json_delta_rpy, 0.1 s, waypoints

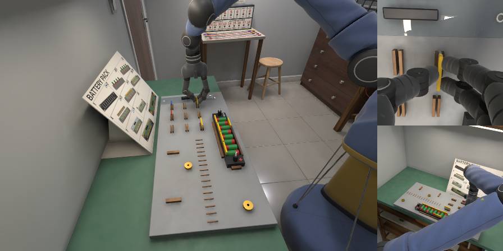R 510 -692 890, -6 3 -100, -87 49 6, 0, tips 0 -12 176, 15 10 178, -15 10 178. Base. Camera 930 -92 1332, -40 -66 -64, -83 55 -5

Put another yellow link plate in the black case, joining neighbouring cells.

{"arm": {"position": {"x": 3.3, "y": 40.2, "z": 36.1}, "thumb": {"thumb_x": 0.0, "thumb_y": 26.9, "thumb_z": -15.5}, "index": {"index_x": 0.0, "index_y": -19.7, "index_z": -10.7}, "middle": {"middle_x": 0.0, "middle_y": -23.0, "middle_z": -11.0}}, "base": {"forward": 0.0, "left": -0.1, "turn_left": 0.0}}
